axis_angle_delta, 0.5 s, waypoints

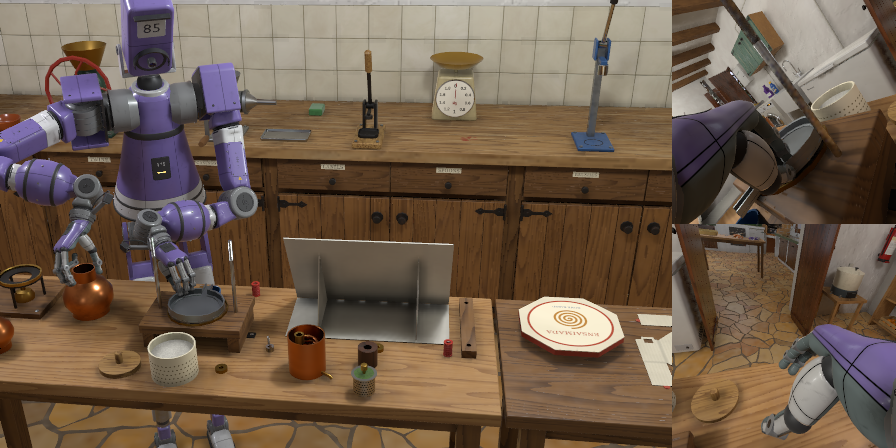R 420 -260 1009, 39 20 -90, 49 -87 2, 63, tips 15 8 125, 23 86 126, 7 86 126, -10 40 66. L 431 -32 915, 46 16 -87, -83 -27 -48, 0, tips 15 -39 122, 20 -53 125, 5 -53 125, -13 -56 121. Base. Camera 2238 -241 1959, -85 30 -43, 34 94 -2

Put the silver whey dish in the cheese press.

right position: 0.0 0.0 0.0; gripper: 6.3; thumb: 0.0 0.0 0.0; index: 0.0 0.0 0.0; middle: 0.0 0.0 0.0; ring: 0.0 0.0 -0.1
left position: -0.1 0.2 -0.3; rotation: 0.22 -0.97 0.06 0.4; thumb: 0.2 -2.8 -1.4; index: -0.1 2.0 -1.0; middle: 0.0 1.0 -0.6; ring: 0.1 0.5 -0.2
base: 0.0 0.0 0.0
